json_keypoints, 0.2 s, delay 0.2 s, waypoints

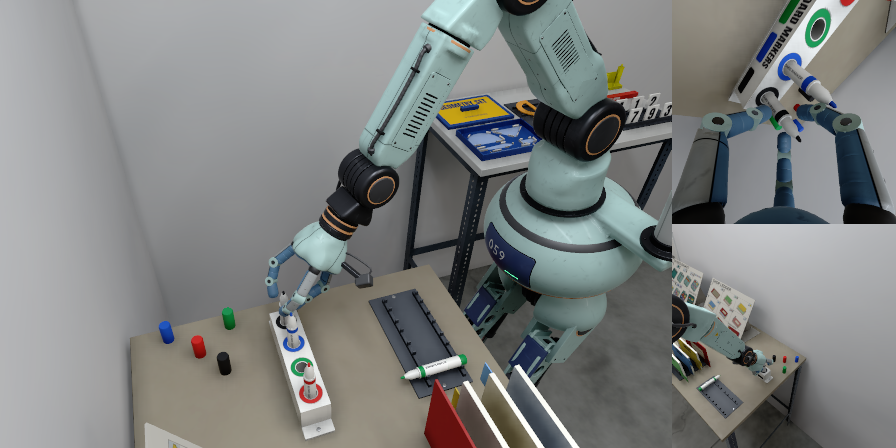R 581 13 99, 60 2 -80, 80 4 60, 34, tips 0 -25 146, 22 13 147, -22 13 146. Base. Camera 772 593 759, -34 -70 -63, -90 44 0
{"arm": {"points": [509.3, 11.2, 194.9, 559.7, 12.4, 82.7, 602.9, 14.3, 115.1], "thumb": [0.0, -24.8, 145.9], "index": [21.8, 12.6, 146.6], "middle": [-21.7, 12.8, 146.4]}, "base": [0.0, 0.0, 0.000]}

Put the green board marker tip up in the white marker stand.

{"arm": {"points": [500.3, 15.5, 224.9, 549.1, 16.4, 111.5, 595.4, 19.0, 146.3], "thumb": [0.0, -27.1, 146.3], "index": [23.7, 13.6, 146.6], "middle": [-22.8, 13.8, 146.4]}, "base": [-0.6, 0.1, 0.000]}
